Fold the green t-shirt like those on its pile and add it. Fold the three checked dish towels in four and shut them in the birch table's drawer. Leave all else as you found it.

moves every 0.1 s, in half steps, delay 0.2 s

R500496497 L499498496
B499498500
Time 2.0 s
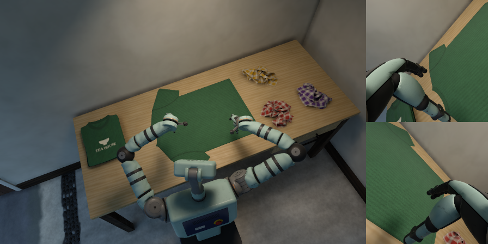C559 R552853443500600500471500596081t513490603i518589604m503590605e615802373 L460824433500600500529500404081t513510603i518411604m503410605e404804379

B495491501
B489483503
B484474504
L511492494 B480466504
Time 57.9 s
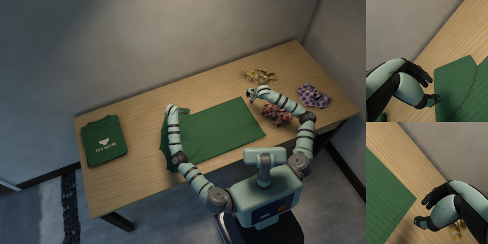C559 R584863500500600500463500593026t512520604i517558605m503559605e654836438 L457864477500600500529500404025t513480604i518442605m504442606e471841384

hold
R500496497
R499496496
hold
L501496493
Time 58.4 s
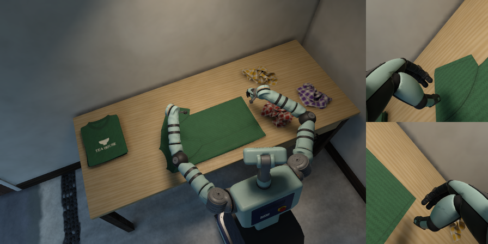C559 R584863499500600500463500593026t512520604i517558605m503559605e654836438 L457863477500600500528500404025t513480604i518442605m504442606e471841384

hold
hold
R500498497 L501500499
R501510499e492518506 L501512499e507514510
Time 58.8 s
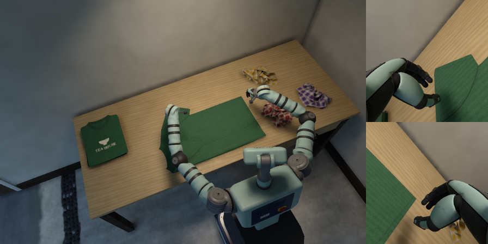C559 R584863499500600500463500593026t512520604i517558605m503559605e654836438 L457863476500600500528500404025t513480604i518442605m504442606e470841383

R500530500497500500500e494538511 L500530497499500499500e502542513
R499546501e496552516 L499548499e496566516
R497554503e500556517 L499558501e493574516
R500544500e502550516 L500544500500500500500e490566513
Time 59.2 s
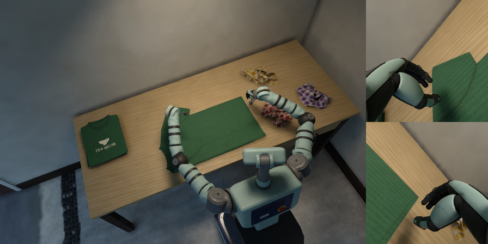C559 R584870500500600499463501593026t512520604i517558605m503559605e654843440 L457871476501600499528499404025t513480604i518442605m504442606e470850385

R501534496e502546516 L501534496e489562514
R501532493e500548517 L503532494e489562514
R501532496e500546517 L501532496e489560514
R500530497e500544517 L501530496e487558516
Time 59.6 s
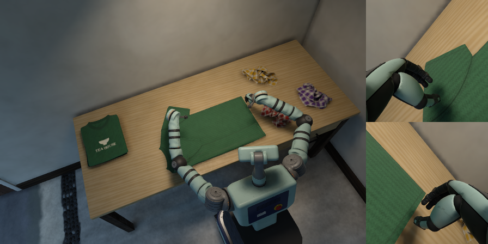C559 R584881500500600499463501593026t512520604i517558605m503559605e656853442 L457881477501600499528499404025t513480604i518442605m504442606e467865386

R500524497e500542517 L501524496e486554514
R501510496e500534517 L501508493501500501500e486546517
R503494494503500500500 L501490493
R503488494
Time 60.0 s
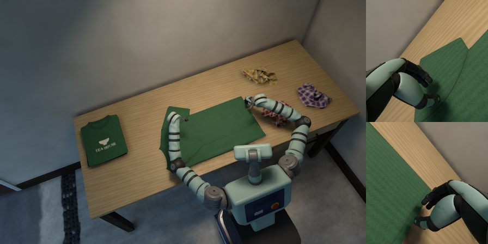C559 R584887500500600499463501593026t512520604i517558605m503559605e657861446 L457887477500600500528499404025t513480604i518442605m504442606e463878389

hold
L503502494
hold
hold
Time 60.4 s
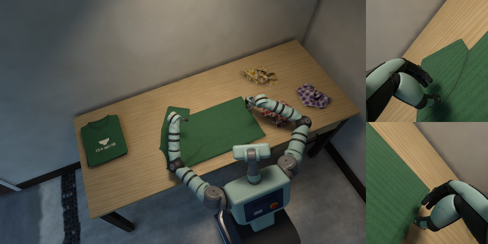C559 R584885499500600501463499593026t512520604i517558605m503559605e658861445 L457885476500600500528500404025t513480604i518442605m504442606e462877389

hold
hold
hold
B504500500
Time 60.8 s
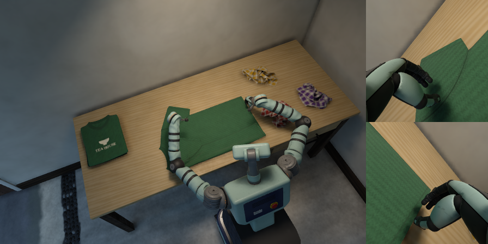C559 R584886499500600500463500593026t512520604i517558605m503559605e658861445 L457886476500600500528500404025t513480604i518442605m504442606e463878389

B515500500
B528499501
B538499501
B541499501
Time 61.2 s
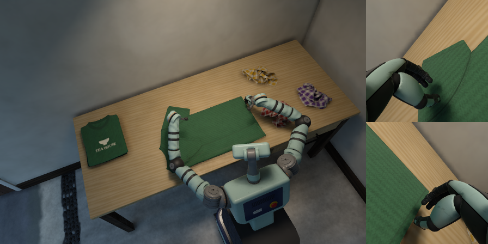C559 R582885504500600501463499593026t512520604i517558605m503559605e655861452 L455885481500600500529500404025t513480604i518442605m504442606e461877395

B537499501
B526499501
B513500500
hold
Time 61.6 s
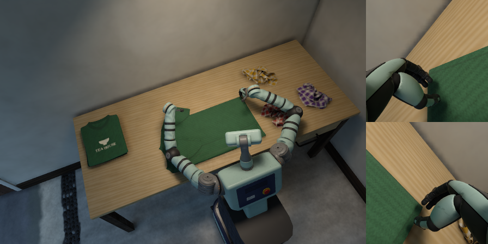C559 R575887521500600500463500593026t512520604i517558605m503559605e650861466 L448887497500600499529499404025t513480604i518442605m504442606e455878409

hold
hold
hold
hold
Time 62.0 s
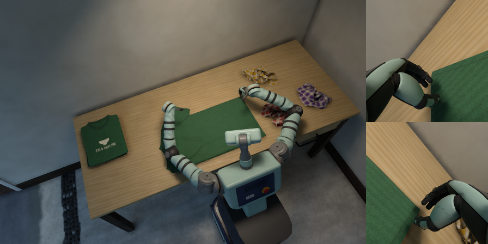C559 R576885520500600501463499593026t512520604i517558605m503559605e650861467 L449885496500600500529500404025t513480604i518442605m504442606e454878410

hold
hold
hold
hold
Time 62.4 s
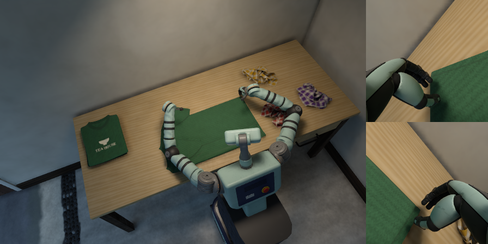C559 R575886521500600500463500593026t512520604i517558605m503559605e650861467 L449886497500600500529500404025t513480604i518442605m504442606e454878410

hold
L501496499e490482496
Le476462485
Le472450480
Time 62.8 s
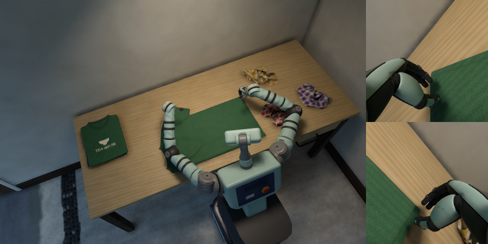C559 R575886521500600500463500593026t512520604i517558605m503559605e649861467 L449886497500600500529500404025t513480604i518442605m504442606e453876409

Le474446480
Le480446483
Le487446487
Le493446490
